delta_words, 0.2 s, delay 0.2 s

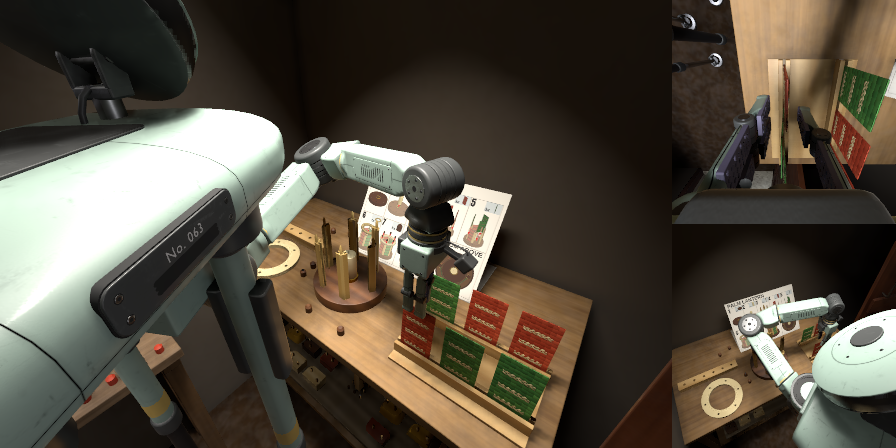R 133 444 429, 0 100 0, 67 0 74, 30. Base. Camera 631, -3 52 85, 100 7 0

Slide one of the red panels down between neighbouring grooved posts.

R down 35 away 2 tipaway 0 close 8 B500500500
